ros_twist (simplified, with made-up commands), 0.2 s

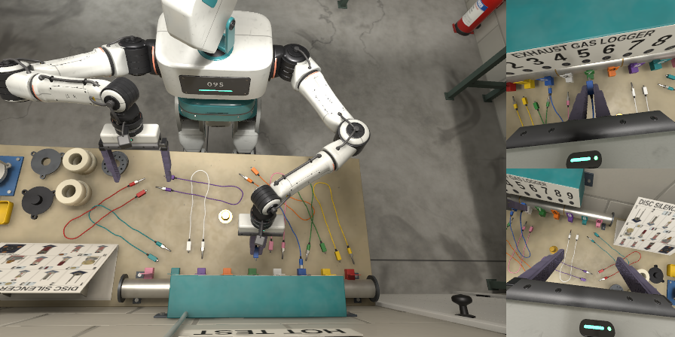R 415 -197 378, 44 1 -90, 2 -100 0, 128. L 607 131 214, 42 -1 -91, -3 -100 0, 15. Base. Camera 671 28 1214, -32 9 -94, 2 100 9

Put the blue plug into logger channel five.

right_twist: {linear: {x: 0.000, y: 0.000, z: 0.000}, angular: {x: 0.00, y: 0.00, z: 0.00}}
right_gripper: {position: 0.128}
left_twist: {linear: {x: 0.050, y: 0.001, z: 0.002}, angular: {x: 0.00, y: 0.00, z: 0.00}}
left_gripper: {position: 0.000}
cmd_vel: {linear: {x: 0.000, y: 0.000}, angular: {z: 0.00}}
